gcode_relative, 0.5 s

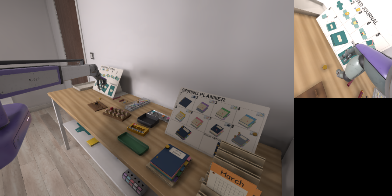R 564 693 120, 0 0 -100, 67 74 0, 34, tips 15 23 122, 24 72 123, 6 72 123, -9 31 79, -18 32 70. Base. Camera 345 -560 517, 46 80 -38, 87 -49 1

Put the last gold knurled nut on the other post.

G91 G1 X1.3 Y2.3 Z-49.4 A0.0 B0.0 C0.0 S34.0
